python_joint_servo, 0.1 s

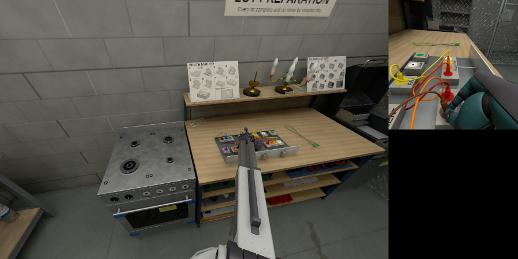R joints 30 80 212 -44 -52 113, 704 -495 52, 50 -22 -84, -39 -92 1, 0, tips 17 44 120, 17 57 121, 6 33 75, -8 28 70, -17 31 62. Torso joints 692. Base. Camera 37 150 825, 77 -18 -61, -23 -97 0
arm.servo_j([0.530, 1.393, 0.212, -0.770, -0.904, 1.969])
arm.gripper.move(0.000)
arm.move_thumb(0.017, 0.044, 0.120)
arm.move_index(0.017, 0.057, 0.121)
arm.move_middle(0.006, 0.033, 0.075)
arm.move_ring(-0.008, 0.028, 0.070)
arm.move_little(-0.017, 0.031, 0.062)
torso.move(0.692)
base.move(0.000, 0.000, 0.000)

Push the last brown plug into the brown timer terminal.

arm.servo_j([0.529, 1.393, 0.213, -0.769, -0.904, 1.969])
arm.gripper.move(0.002)
arm.move_thumb(0.015, 0.032, 0.122)
arm.move_index(0.015, 0.064, 0.122)
arm.move_middle(0.006, 0.035, 0.081)
arm.move_ring(-0.008, 0.029, 0.075)
arm.move_little(-0.017, 0.032, 0.066)
